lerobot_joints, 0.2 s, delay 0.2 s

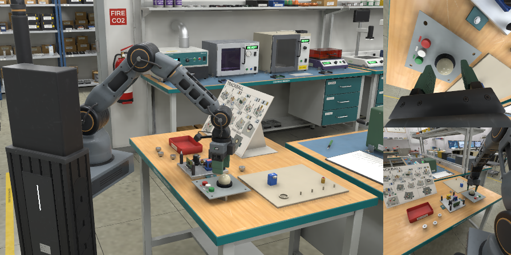R joints 76 37 96 0 47 13, 182 -475 89, 0 -1 -100, 100 1 0, 55. Torso joints 464. Base. Camera -1088 -962 666, 86 41 -30, 43 -90 0
{"j1.pos": 75.6, "j2.pos": 36.6, "j3.pos": 95.7, "j4.pos": 0.1, "j5.pos": 47.2, "j6.pos": 13.5, "grip.pos": 59, "t1.pos": 463.8, "forward.pos": 0.0, "left.pos": 0.0, "turn_left.pos": 0.0}

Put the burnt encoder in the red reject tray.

{"j1.pos": 65.2, "j2.pos": 31.1, "j3.pos": 102.4, "j4.pos": -0.1, "j5.pos": 46.3, "j6.pos": 48.7, "grip.pos": 47, "t1.pos": 463.7, "forward.pos": -0.1, "left.pos": 0.0, "turn_left.pos": 0.0}
